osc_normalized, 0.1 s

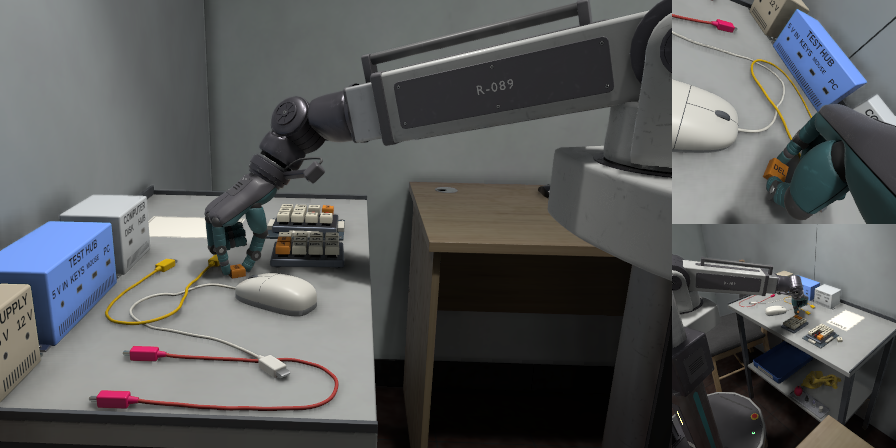R 509 -309 16, 0 0 -100, 99 17 0, 2, tips 15 32 121, 16 63 122, 6 34 83, -8 30 74, -17 31 66. Base. Camera 622 562 350, -28 -91 -29, -96 29 2

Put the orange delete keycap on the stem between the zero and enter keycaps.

[-0.032, -0.046, 0.072, 0.000, -0.001, -0.028, 1.00, 0.000, 0.000, 0.000, 0.000, 0.000, 0.000, 0.000, -0.001, -0.007, 0.000, 0.000, 0.000, -0.001, -0.005, -0.007, 0.000, 0.000, 0.000]
